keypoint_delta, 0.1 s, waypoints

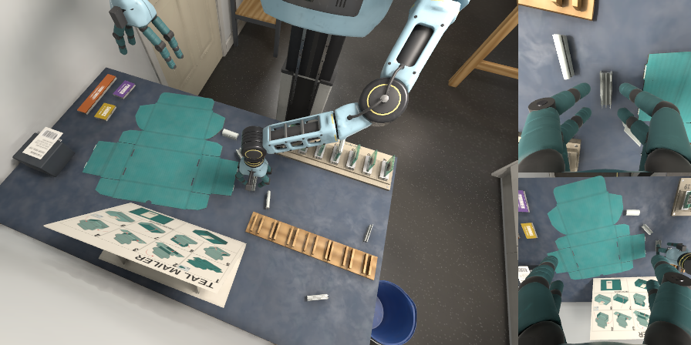R -253 421 524, 0 100 0, 94 0 -35, 112, tips 19 -66 131, 19 66 131, -19 66 131, -19 -66 131. L -4 771 349, 0 100 0, -98 0 18, 35, tips 19 26 131, 19 -25 131, -19 -26 131, -19 26 131. Base. Camera 830, 2 90 43, 100 -2 0

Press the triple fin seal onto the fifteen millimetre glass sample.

R500500500500500500500500500i500500500m500500500r500500500 L498538501505500499497500503i500500500m500500500r500500500 B500500500
